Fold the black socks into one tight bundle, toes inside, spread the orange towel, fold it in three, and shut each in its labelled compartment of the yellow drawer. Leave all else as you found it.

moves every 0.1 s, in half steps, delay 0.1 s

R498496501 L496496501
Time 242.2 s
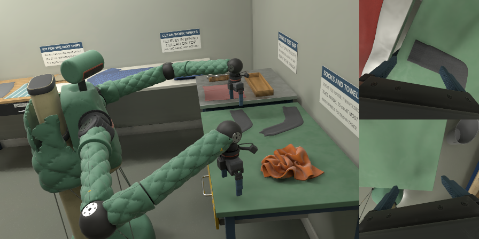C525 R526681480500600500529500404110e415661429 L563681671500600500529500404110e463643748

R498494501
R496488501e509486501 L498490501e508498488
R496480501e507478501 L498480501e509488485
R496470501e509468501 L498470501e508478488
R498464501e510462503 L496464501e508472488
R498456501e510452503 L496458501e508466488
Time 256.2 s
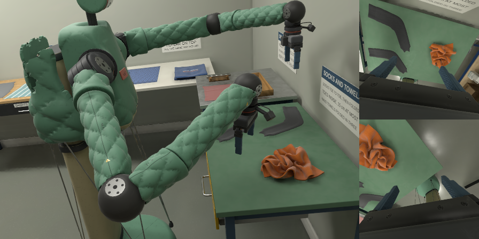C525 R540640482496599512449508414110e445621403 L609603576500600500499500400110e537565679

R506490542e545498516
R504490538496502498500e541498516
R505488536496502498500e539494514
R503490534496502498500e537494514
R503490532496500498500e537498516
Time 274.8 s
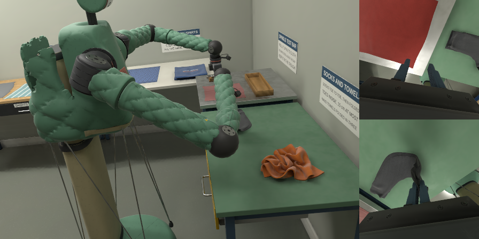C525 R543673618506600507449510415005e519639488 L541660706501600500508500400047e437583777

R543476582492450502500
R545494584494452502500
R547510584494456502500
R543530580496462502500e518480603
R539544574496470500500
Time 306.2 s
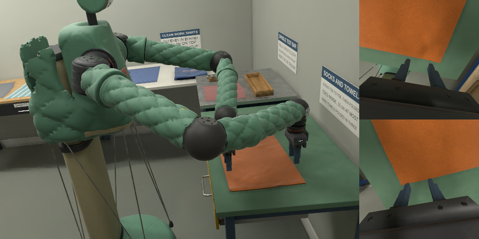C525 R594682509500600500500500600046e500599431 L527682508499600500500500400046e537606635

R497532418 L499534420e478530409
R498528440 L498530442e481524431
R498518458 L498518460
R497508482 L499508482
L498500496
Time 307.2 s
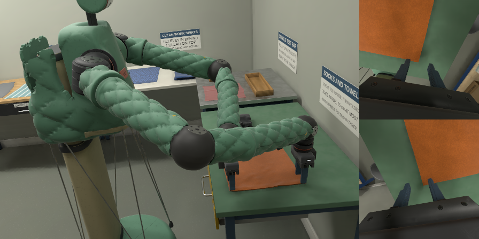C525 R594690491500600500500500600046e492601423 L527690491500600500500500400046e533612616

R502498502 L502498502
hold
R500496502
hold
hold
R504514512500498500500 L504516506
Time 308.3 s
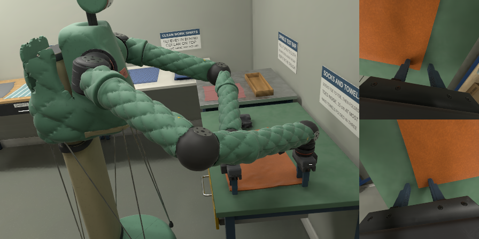C525 R597697494500600500498500600046e495605427 L529697493500600500501500400046e532616617

R496502510 L496502510500500500500
R498500512498500500490 L498502512500500500490
R499500516498500500490 L497502516500500500490
R499500516498500500493 L499502516498500500493e502500508
R497500518500500500494 L499502518498500500493e502502508
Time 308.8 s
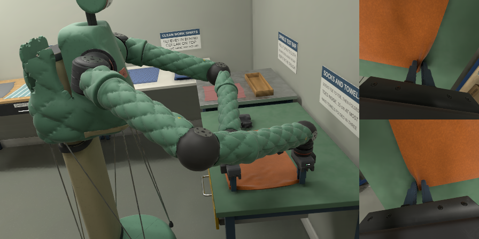C525 R596698496500600500499500600013e496605428 L529698495500600501502501400013e532616619

R497500518 L497502516
R497500514 L498502512
L498502508
L498502506500500500490
R498500504
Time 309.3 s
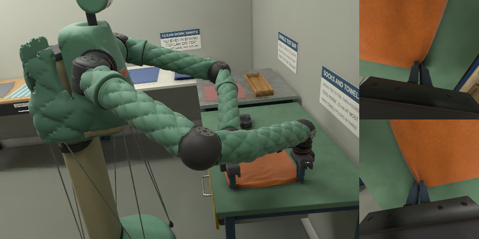C525 R596698499500600500499500600006e497606429 L529698498500600500502500400005e533615621

hold
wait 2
R496480510 L498480510
R497456520e516486511 L499456520
R496428538e521472513 L498428536
R496412554e527472519 L496414554
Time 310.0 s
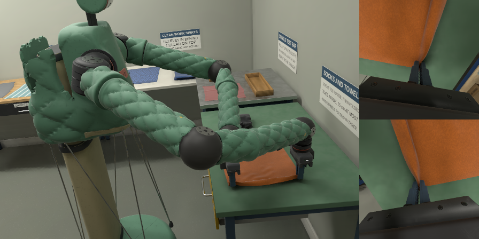C525 R596695501500600500498500600006e497604429 L529694500500600500502500400005e534614624

R495418572 L493420574
R494430586 L494432586
R494450600 L496450598e510474587
R496468606 L498466604e506478592
R496486608 L496486608e500488598
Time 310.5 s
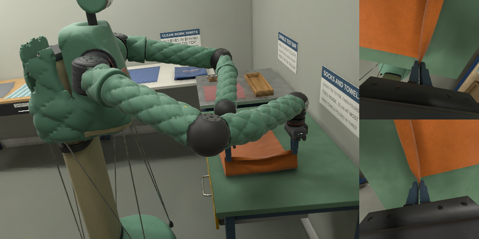C525 R595676520501600500499500600006e504598435 L529676518501600499502499400005e538603643

R496500608 L495502610
R494522606 L496522606
R492540598e545532576 L494540600
R495558584 L496558586
R495570570 L497570570
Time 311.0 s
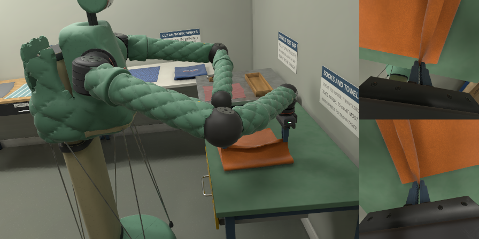C525 R595680546500600500499500600006e515602450 L528679545500600499502499400005e536603669

R494572550 L496572550e482536537
R497558534500498500511 L497560534500500500513
R497532520 L497534522
R497508518500500500524 L497510518500500500518
R497494516 L497494518
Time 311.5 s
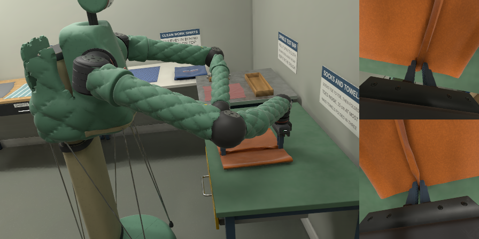C525 R594696559500600500498500600015e519611461 L528695557500600500502500400018e532610680

R497492520 L497492520
R497486532 L499486530
R498476544500500498504 L498476544500500500503
R498458558e526488547 L497458560e490470556
R497444570500500500507 L497446570500500500508e485462565
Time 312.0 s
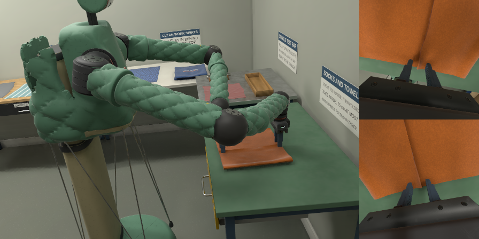C525 R594693566500600500498500600034e522611465 L528693564500600500502500400033e530609687

R496452588 L496456584e477464579
R494476602500500500505 L496476602502500500505
R493494610 L495494610
R493502614500498500500 L495502614
R496512604e526518601 L494512604e446490590
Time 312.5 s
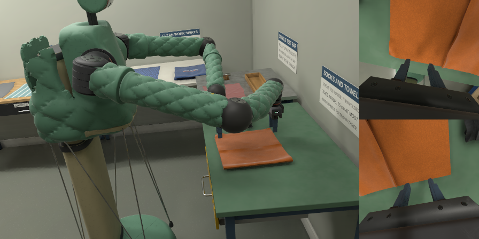C525 R593685585500600500498500600046e529608481 L527685584500600500502500400046e523600709

R494518588500500500500e518518591 L494520588e453494572
R495518562e511518573 L497520562e466500551
R496516542 L496516542
R499508516 L497506518
hold
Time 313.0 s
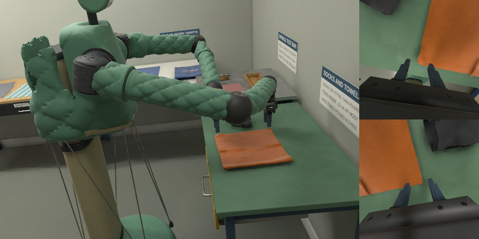C525 R593690609500600499498501600046e533611499 L526689608500600500502500400046e511599727

L498498498
R496496500
hold
hold
L498498496
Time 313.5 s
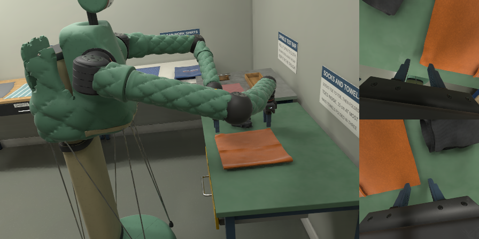C525 R592690610500600500498500600046e533612500 L526690609500600500502500400046e510599728

R498498496
hold
R498496496
hold
hold
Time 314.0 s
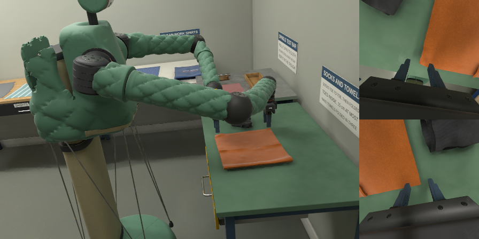C525 R593690610500600500498500600046e533612500 L527690608500600500502500400046e511599727

R500516494 L498518492
R502534490 L501536486500498500500
R502540490 L500540488
R502528492500500500490 L500528492500498500489
R498512494 L498514494
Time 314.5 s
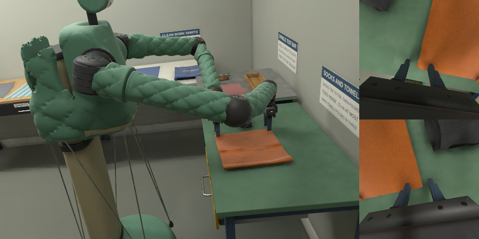C525 R593696608500600500498500600046e532615500 L527696607500600500503500400046e511603725

R496502492500500498478 L496504492500500498480
R498502488 L498502490
R499500486502500500490 L499502486500500500490
R499502484502500500490 L499502484500500500490e513500483
R499502484500500500493 L499502484500500500494e513500483
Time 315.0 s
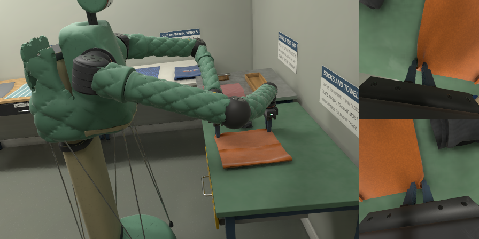C525 R593698606500600500498500600015e532616499 L527698604500600500503500400013e512605723

R499500484500500500493 L499502484502500500494e511506482
R499502484500500500495 L499502486e509510484
R499502488500500500495 L497502488e506508488
R498504490 Le504506492
L498502496
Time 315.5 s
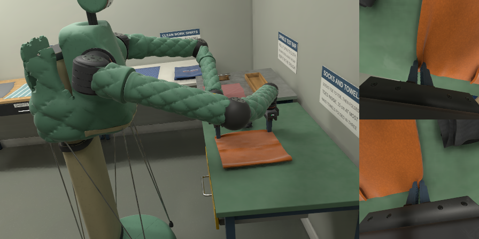C525 R594697604500600500497500600006e531615496 L527698601500600500503500400008e514605720

R498506494
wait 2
L498502498500500500500
R498494490 L498490494
R497474484 L498470488
R499448470 L497444472
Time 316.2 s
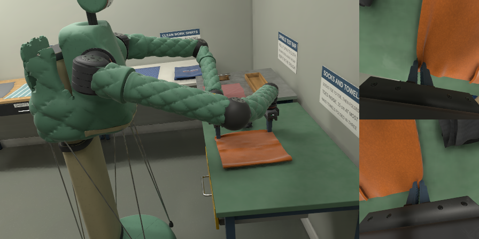C525 R594697603500600500497500600004e531615495 L527697601500600500503500400008e515605720

R498422456500500500490e501462464 L498422454e527468469
R499414434e498456448 L497416436e538466449
R497422420e491462438 L497422420e545474434
R500440406e483474431 L498440408e547486418
R502454398e477480431 L500454400500500500490e548492408
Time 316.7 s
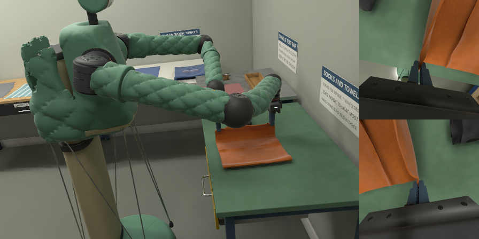C525 R594682592501600500498500600003e530606481 L527682590500600500503500400006e522598710

R502470394e473486429 L500470394e544502400
R500486394e469494431 L500484394e538512397
R501500392e467502435 L498500394e532520395
R501510392e465506438 L498512394e527526393
R500528400e466512449 L500526400e520530401
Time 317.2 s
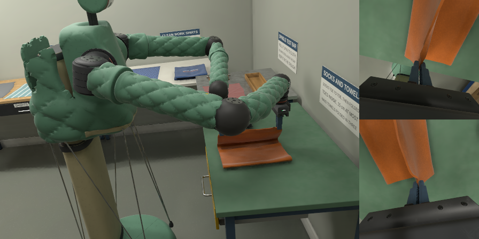C525 R595674563500600500497500600003e522601460 L528674561500600500503500400005e533597685

R500546408e468520457 L500544408e512540406
R499562422e473530471 L499562424e503550418
R501574440e481536485 L498576442e497556434
R500568458500500500510 L500568462498500500510e494548454
R499540478500500500507 L499544478498500500505
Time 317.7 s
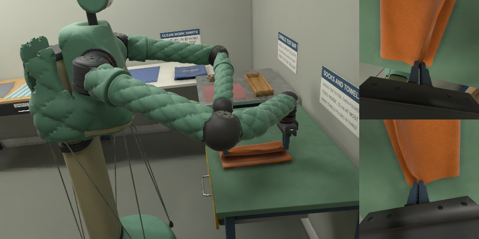C525 R595688540500600500497500600003e513605448 L528687539500600501503501400005e536607662

R499516484500500498522 L499518486498500500516
R499502486 L497504488
R497494482498500500516 L499494484500500498518
R497490480 L499492478
R499480468500500500500 L499482468
